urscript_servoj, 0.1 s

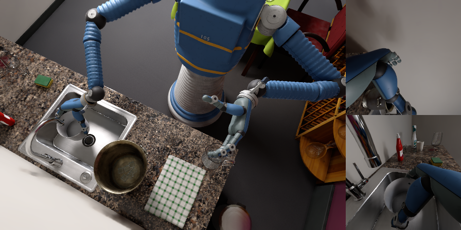R joints 79 43 84 76 34 76 -32, 906 -501 944, 57 3 -82, 4 -100 -1, 154, tips 26 -21 194, 37 173 196, 7 164 200, -22 162 194. L joints 64 70 118 134 -2 47 11, 707 235 1398, 61 -75 25, -79 -57 22, 154, tips 26 36 184, 37 -185 186, 7 -186 187, -22 -187 182. Torso joints 354. Camera 1021 230 2220, -33 -16 -93, -45 89 1
servoj([1.3725, 0.7435, 1.4705, 1.3291, 0.6000, 1.3290, -0.5582]) # right
rq_move(0) # right
set_thumb([0.026, -0.021, 0.194]) # right
set_index([0.037, 0.173, 0.196]) # right
set_middle([0.007, 0.164, 0.200]) # right
set_ring([-0.022, 0.162, 0.194]) # right
servoj([1.1107, 1.2169, 2.0652, 2.3436, -0.0314, 0.8184, 0.1982]) # left
rq_move(0) # left
set_thumb([0.026, 0.036, 0.184]) # left
set_index([0.037, -0.185, 0.186]) # left
set_middle([0.007, -0.186, 0.187]) # left
set_ring([-0.022, -0.187, 0.182]) # left
set_torso([0.354])

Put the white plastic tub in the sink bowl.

servoj([1.3183, 0.6908, 1.4445, 1.2326, 0.5620, 1.2565, -0.5119]) # right
rq_move(9) # right
set_thumb([0.026, -0.016, 0.195]) # right
set_index([0.036, 0.161, 0.199]) # right
set_middle([0.007, 0.156, 0.201]) # right
servoj([1.1100, 1.2181, 2.0657, 2.3435, -0.0329, 0.8153, 0.1994]) # left
set_middle([0.007, -0.187, 0.187]) # left
